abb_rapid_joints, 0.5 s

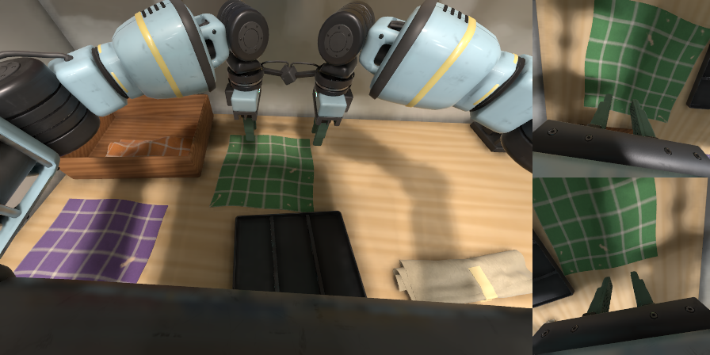R joints 123 23 -85 83 91 -96 -28, 570 -104 106, 0 0 -100, 100 -2 0, 33. L joints 122 16 -84 76 90 -96 -31, 580 62 103, -1 -1 -100, -100 2 1, 32. Torso joints 339. Base. Head 3 55. Camera 209 4 429, 57 3 -82, 5 -100 0
T_ROB_R: MoveAbsJ [123.2,22.9,-84.7,83.2,90.7,-96.3,-28.2], vmax, fine, tool0;
T_ROB_R: g_MoveTo 33.4;
T_ROB_L: MoveAbsJ [122.3,15.6,-83.6,75.8,89.7,-96.5,-31.2], vmax, fine, tool0;
T_ROB_L: g_MoveTo 32.5;
Set_torso [339.3];
Set_base [0.0,0.0,0.0];
Set_head [3.0,55.0];

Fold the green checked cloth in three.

T_ROB_R: MoveAbsJ [119.2,17.9,-86.3,78.4,87.1,-92.7,-27.6], vmax, fine, tool0;
T_ROB_L: MoveAbsJ [118.2,19.6,-84.8,77.2,86.5,-93.2,-34.7], vmax, fine, tool0;
Set_base [0.1,0.0,0.0];
Set_head [3.1,54.9];
